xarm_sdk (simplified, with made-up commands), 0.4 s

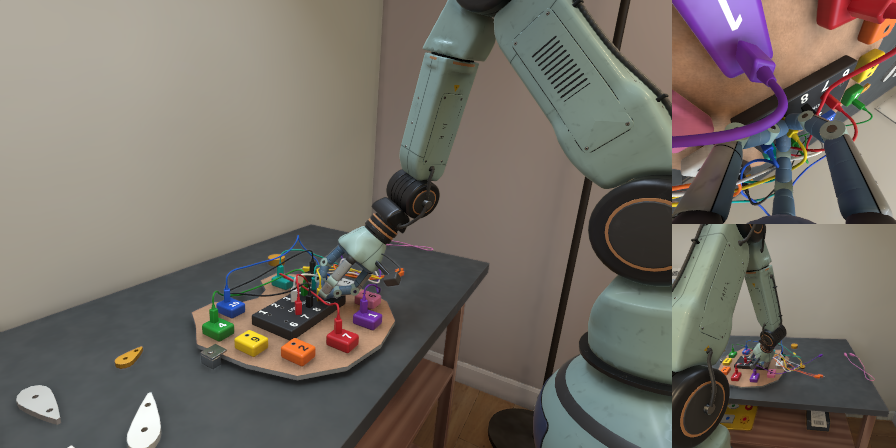R 426 7 813, 48 40 -78, 55 55 62, 1, tips 0 -3 142, 11 4 145, -10 5 144. Base. Camera 34 569 1143, 53 -80 -27, -83 -56 3
arm.set_servo_cartesian([425.7, 7.4, 812.9, 141.4, 2.6, 133.2])
arm.set_gripper_position(5)
arm.move_thumb(0.0, -2.9, 141.6)
arm.move_index(10.9, 3.6, 144.8)
arm.move_middle(-9.6, 4.9, 143.7)
base.move(0.0, 0.0, 0.0)

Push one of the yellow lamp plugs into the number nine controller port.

arm.set_servo_cartesian([426.3, 7.6, 811.6, 142.1, 2.3, 133.0])
arm.set_gripper_position(2)
arm.move_thumb(0.0, -0.6, 139.4)
arm.move_index(-6.1, -3.2, 134.8)
arm.move_middle(5.4, -2.9, 134.8)
